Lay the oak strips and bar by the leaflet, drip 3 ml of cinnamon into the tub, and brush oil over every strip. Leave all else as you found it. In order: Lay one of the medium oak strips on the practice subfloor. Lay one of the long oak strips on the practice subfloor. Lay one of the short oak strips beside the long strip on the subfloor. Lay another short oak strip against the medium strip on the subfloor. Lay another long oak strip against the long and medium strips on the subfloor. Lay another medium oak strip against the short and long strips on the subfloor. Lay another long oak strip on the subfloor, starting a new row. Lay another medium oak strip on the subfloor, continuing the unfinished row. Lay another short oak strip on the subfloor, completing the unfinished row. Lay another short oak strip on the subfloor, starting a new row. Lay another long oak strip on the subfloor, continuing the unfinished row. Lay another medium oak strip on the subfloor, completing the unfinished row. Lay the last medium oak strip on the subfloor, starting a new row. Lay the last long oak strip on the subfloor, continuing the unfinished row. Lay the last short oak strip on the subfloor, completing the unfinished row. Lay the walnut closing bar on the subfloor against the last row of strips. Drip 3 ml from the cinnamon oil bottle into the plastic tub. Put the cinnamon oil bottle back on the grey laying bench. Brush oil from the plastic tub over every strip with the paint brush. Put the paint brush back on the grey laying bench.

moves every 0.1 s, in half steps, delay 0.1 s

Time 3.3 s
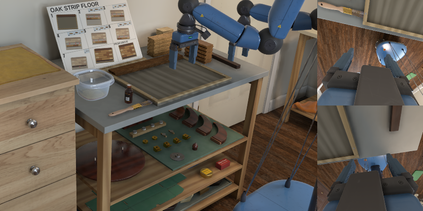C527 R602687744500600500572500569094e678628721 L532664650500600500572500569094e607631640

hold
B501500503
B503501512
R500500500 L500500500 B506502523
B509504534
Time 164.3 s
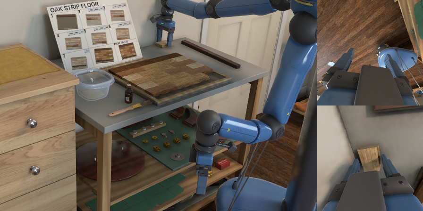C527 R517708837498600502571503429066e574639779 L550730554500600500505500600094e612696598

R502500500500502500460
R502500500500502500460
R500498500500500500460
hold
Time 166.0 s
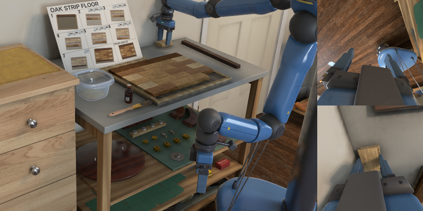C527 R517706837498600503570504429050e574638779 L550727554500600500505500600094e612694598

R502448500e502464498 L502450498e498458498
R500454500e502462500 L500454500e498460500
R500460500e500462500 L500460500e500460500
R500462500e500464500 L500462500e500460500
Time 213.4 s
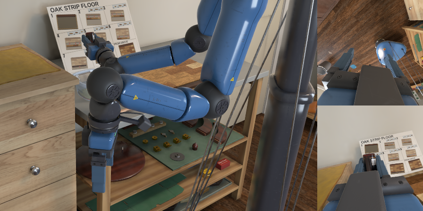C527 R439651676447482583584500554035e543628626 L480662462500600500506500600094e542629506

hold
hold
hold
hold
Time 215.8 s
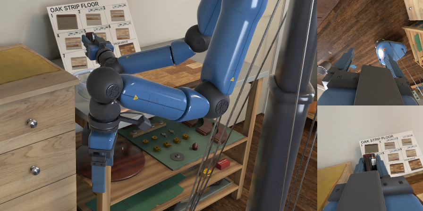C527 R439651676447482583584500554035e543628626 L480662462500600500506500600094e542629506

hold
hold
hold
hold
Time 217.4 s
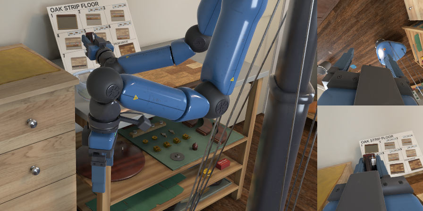C527 R439651676447482583584500554035e543628626 L480662462500600500506500600094e542629506

hold
hold
hold
hold
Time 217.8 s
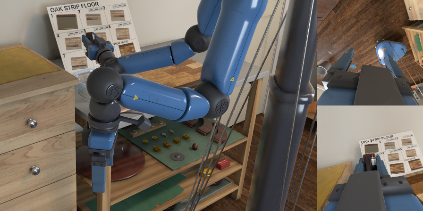C527 R439651676447482583584500554035e543628626 L480662462500600500506500600094e542629506

hold
hold
hold
hold
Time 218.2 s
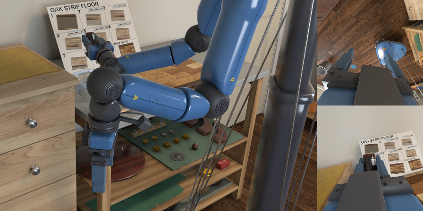C527 R439651676447482583584500554035e543628626 L480662462500600500506500600094e542629506

hold
hold
hold
hold
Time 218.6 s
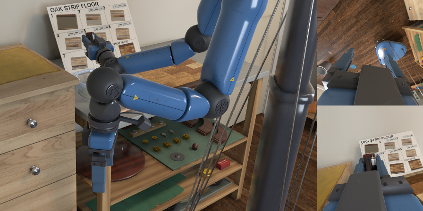C527 R439651676447482583584500554035e543628626 L480662462500600500506500600094e542629506

hold
hold
hold
hold
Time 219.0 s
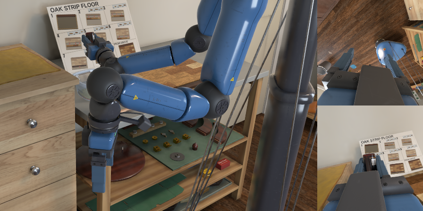C527 R439651676447482583584500554035e543628626 L480662462500600500506500600094e542629506

hold
hold
hold
hold
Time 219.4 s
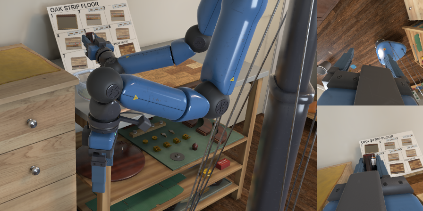C527 R439651676447482583584500554035e543628626 L480662462500600500506500600094e542629506

hold
hold
hold
hold
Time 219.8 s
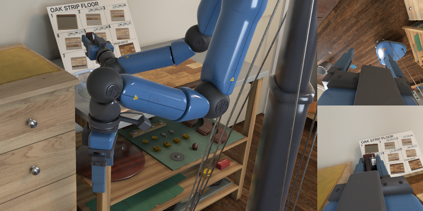C527 R439651676447482583584500554035e543628626 L480662462500600500506500600094e542629506

hold
hold
hold
hold
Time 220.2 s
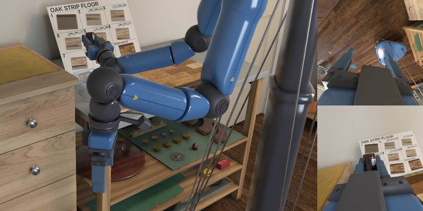C527 R439651676447482583584500554035e543628626 L480662462500600500506500600094e542629506

hold
hold
hold
hold
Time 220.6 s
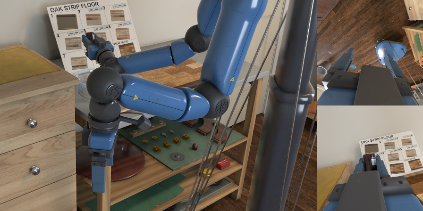C527 R439651676447482583584500554035e543628626 L480662462500600500506500600094e542629506

hold
hold
hold
hold
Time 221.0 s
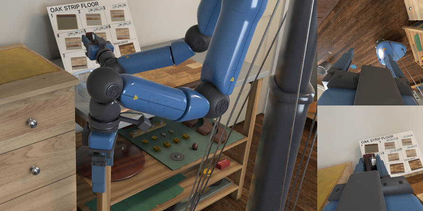C527 R439651676447482583584500554035e543628626 L480662462500600500506500600094e542629506

hold
hold
hold
hold
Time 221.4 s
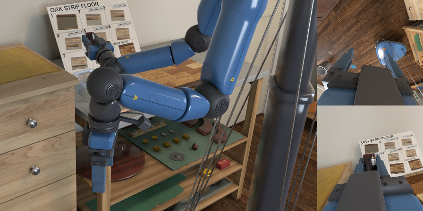C527 R439651676447482583584500554035e543628626 L480662462500600500506500600094e542629506

hold
hold
hold
hold
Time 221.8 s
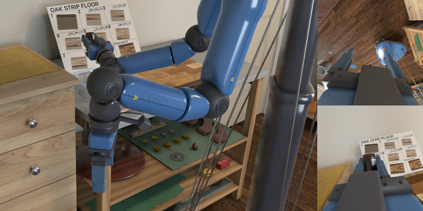C527 R439651676447482583584500554035e543628626 L480662462500600500506500600094e542629506

hold
R496504499504502484500
R490508497509504469500
R483514495515506452500
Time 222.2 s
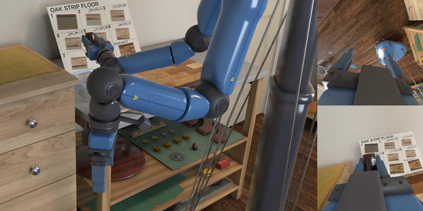C527 R439652676447483583585495553035e543628626 L480662462500600500506500600094e542629506

R479522495522508437500
R477530492525506427500
R477534492526504421500
R481538493527500419500
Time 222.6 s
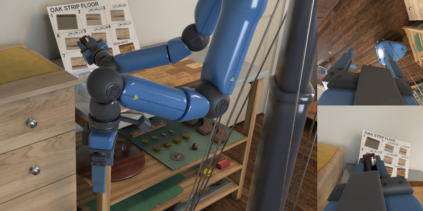C527 R434656675446494584575450544035e539627625 L480662462500600500506500600094e542629506

R483536493527496419500
R489536492527494417500
R493534493527492417500
R497532493529488419500
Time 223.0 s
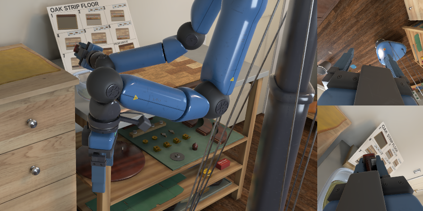C527 R430665673446511584528409530035e535626625 L480662462500600500506500600094e542629506

R501530494528484421500
R507530495530482422500
R513528496530478422500
R516524498530476424500
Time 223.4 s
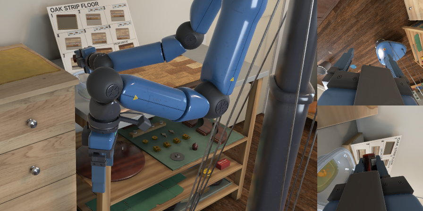C527 R430672672448524582467406507035e535626625 L480662462500600500506500600094e542629506

R520520499530474426500
R527518498529474428500
R537514498526474435500
R566508494518476448500
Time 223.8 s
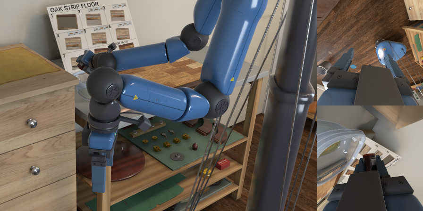C527 R435677671450536579423440478035e539627625 L480662462500600500506500600094e542629506

R595504488512480459500
R610504484511482465500
R612504485509482467500
R609508486509484467500
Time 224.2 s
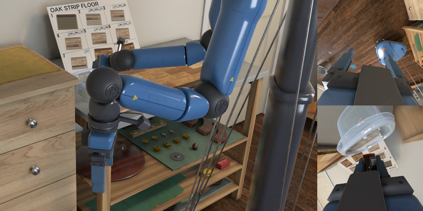C527 R454679669451545575413472459035e560631625 L480662462500600500506500600094e542629506

R603518487509484467500
R583544488508486473500
R558570493507492481500
R531576497504496488500
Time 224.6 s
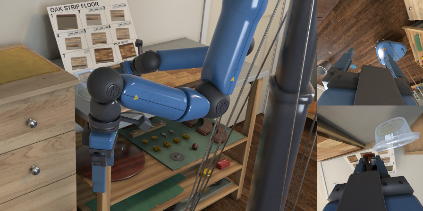C527 R476684666453551572415496447035e580630626 L480662462500600500506500600094e542629506

R508570499
R500562500
R500554500
R500542498
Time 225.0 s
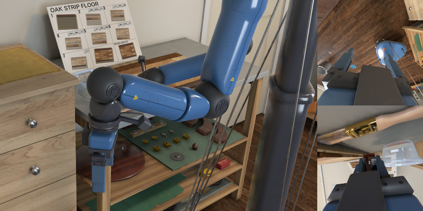C527 R480700666454552572416501446035e577630626 L480662462500600500506500600094e542629506

R502528498
R500514500
hold
hold
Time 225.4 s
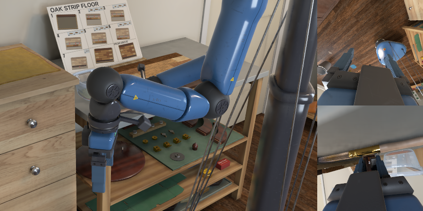C527 R480706665454552572416501446035e573631626 L480662462500600500506500600094e542629506

hold
R502498500500500500531
hold
hold
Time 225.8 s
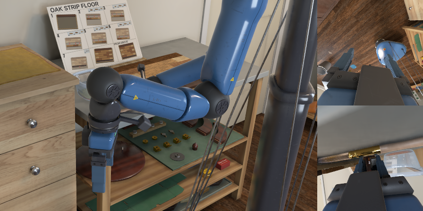C527 R480706666454552572416501446035e573631626 L480662462500600500506500600094e542629506

R500500500
hold
hold
hold
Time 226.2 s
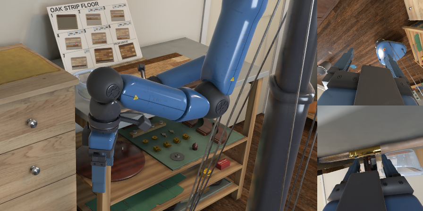C527 R480706666454552572416501446066e573631626 L480662462500600500506500600094e542629506

hold
R508484485
R519466470
R526454462
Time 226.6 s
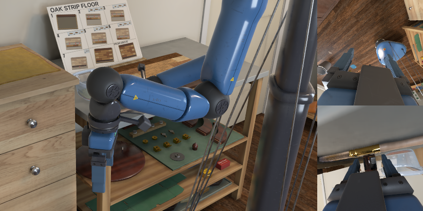C527 R480705664454552572416501446066e574631626 L480662462500600500506500600094e542629506

R527450458500502500482
R518458472498510500500
R506470489496520501500
R501482494491538503500
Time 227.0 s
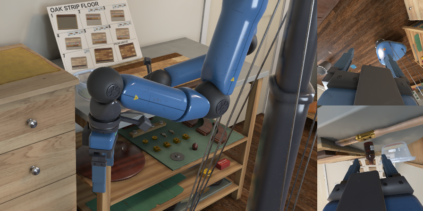C527 R486695656457553573414501449066e582630629 L480662462500600500506500600094e542629506

R503490492490554502500
R506492489488564500500
R506494485486568500500
R506496485486570502500
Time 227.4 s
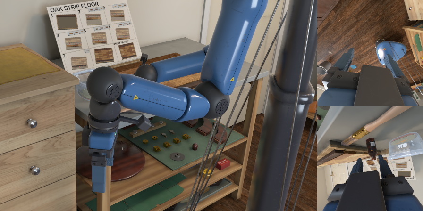C527 R487692655484558580401496483048e569631626 L480662462500600500506500600094e542629506

R509496483486572502500
R507498481486572502500
R505500479486570502500
R503504478486566502500
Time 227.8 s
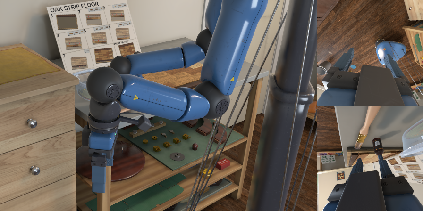C527 R489692651524567570407496536048e550630623 L480662462500600500506500600094e542629506

R503508482488556502500
R502514488492538501500
R501520492496522499500
R501516496498510500500
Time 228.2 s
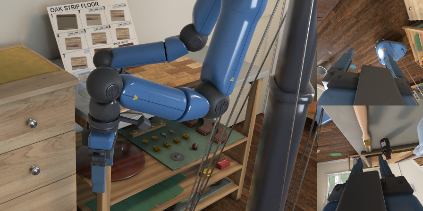C527 R489694647548572549429499571048e537627623 L480662462500600500506500600094e542629506

hold
R500502500500500502500
R500502500
hold
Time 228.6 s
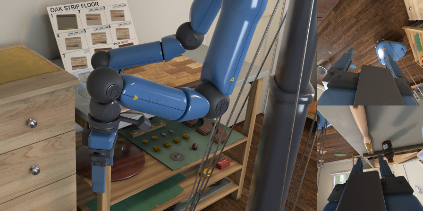C527 R489696646550573546433500574048e535626624 L480662462500600500506500600094e542629506

hold
R500518502
R501536504
R502542502
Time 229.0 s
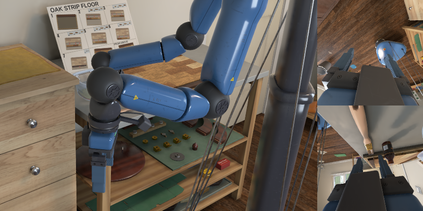C527 R489698646550573546432500574048e534626624 L480662462500600500506500600094e542629506

R500542502500502500490
R500536502
R500528500
R500516500
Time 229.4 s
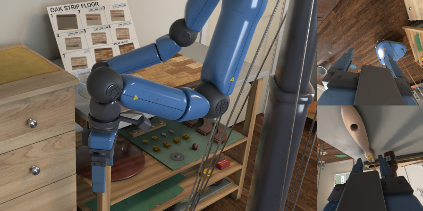C527 R489707647551573546433500574048e528623624 L480662462500600500506500600094e542629506

hold
hold
R500500500500500500462
hold
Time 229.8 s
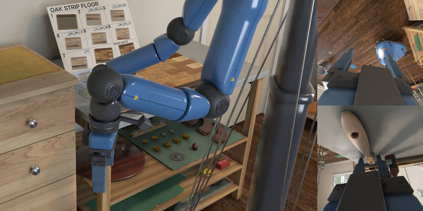C527 R489709647551573546433500574038e526622623 L480662462500600500506500600094e542629506

hold
hold
hold
hold
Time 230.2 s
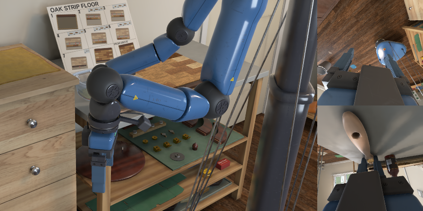C527 R489709647551573546433500574022e526622623 L480662462500600500506500600094e542629506

hold
hold
hold
hold
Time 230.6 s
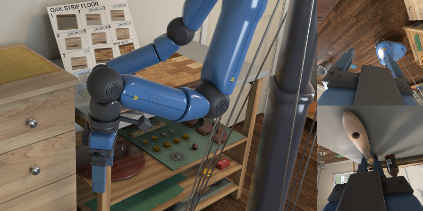C527 R489709647551573546433500574022e526622623 L480662462500600500506500600094e542629506

R500470502500500502500
R497438504501504504500
R491426509510522512500
R482426513519540521500
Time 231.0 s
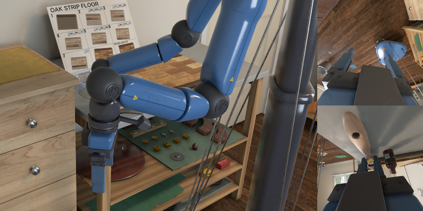C527 R489702647550574545434498575022e532625624 L480662462500600500506500600094e542629506

R471436518523552532500
R467450519526556538500
R464458521526558542500
R464460521526560544500
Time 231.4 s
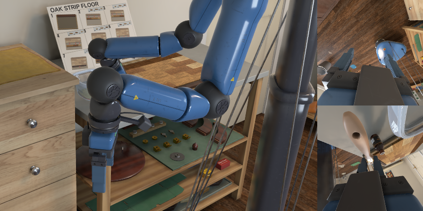C527 R483689651548578540468473591022e533625626 L480662462500600500506500600094e542629506

R464460521524560544500
R465460519522558544500
R467462519520558540500
R466466521517560535500
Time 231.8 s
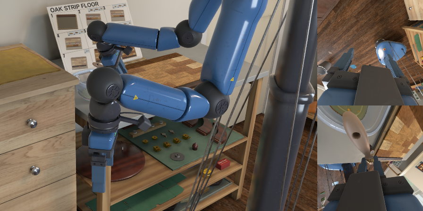C527 R475680655537586535523455586022e533625628 L480662462500600500506500600094e542629506

R464468521515558533500
R464470521514558530500
R468474521514558526500
R468474521514558524500
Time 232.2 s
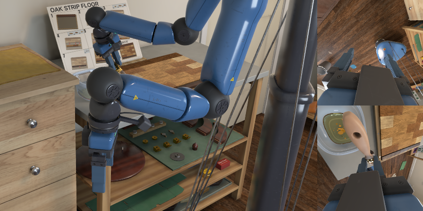C527 R468673660529591530568458560022e530624630 L480662462500600500506500600094e542629506

R469478519513558522500
R469480519513558518500
R470482522514558516500
R470482522516558515500
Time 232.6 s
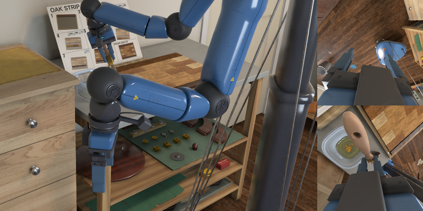C527 R461668664527592527593468518022e523620633 L480662462500600500506500600094e542629506

R468484521518558515500
R468484521519558519500
R470484522521556521500
R470488522521554521500
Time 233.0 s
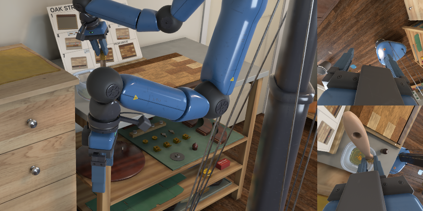C527 R453664669528592527594480472022e515616636 L480662462500600500506500600094e542629506

R475502518517544519500
R482518513514530514500
R493548507509514509500
R498572502
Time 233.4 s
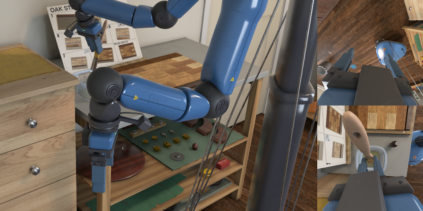C527 R448665673525592531580498441022e512613638 L480662462500600500506500600094e542629506

R500582498500500500500
R500580498
R500572500
R500560500
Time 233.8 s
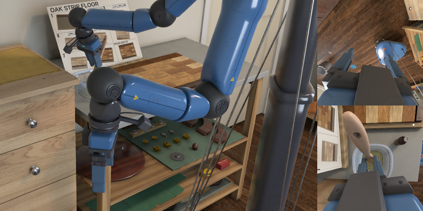C527 R448682673525592532579500439022e510611638 L480662462500600500506500600094e542629506

R500532500
hold
hold
hold
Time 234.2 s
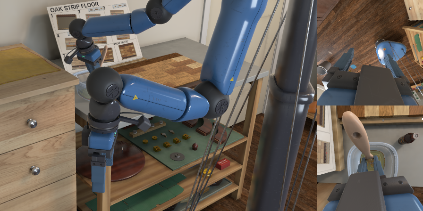C527 R448690673524592531579500439022e507609638 L480662462500600500506500600094e542629506

hold
hold
R500500500
R500492500
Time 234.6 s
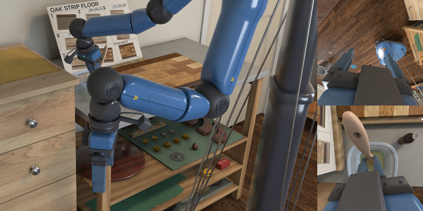C527 R448690673524592531579500439022e507609638 L480662462500600500506500600094e542629506

R500466500
R500438498
R502414498
R505402507
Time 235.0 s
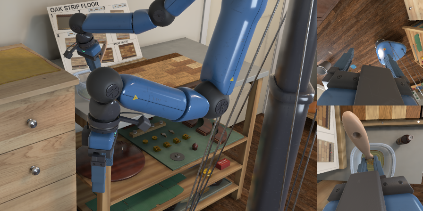C527 R448683673524592531579500439022e510612638 L480662462500600500506500600094e542629506

R515410535505498497500
R527428565509496491500
R538460595512494490500
R543488614514492488500
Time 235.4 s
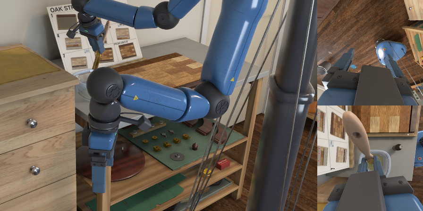C527 R451664680525590535581501441022e513614639 L480662462500600500506500600094e542629506

R545512616516492488500
R537532603516492490500
R519566564
R502590525504498499500
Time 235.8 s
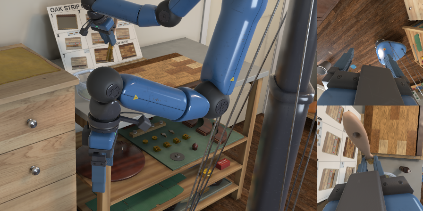C527 R460666704530584545584500445022e516613646 L480662462500600500506500600094e542629506

R493584505
R497562504
R521530521502500500500
R548506542504500499500
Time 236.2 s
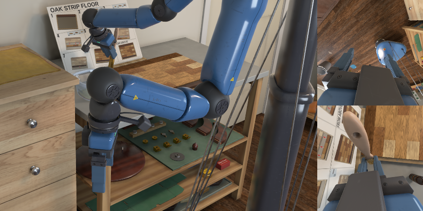C527 R460683708531583547584500446022e511609650 L480662462500600500506500600094e542629506

R566498557505500497500
R579498567507500495500
R589498578509500495500
R598500586509500493500
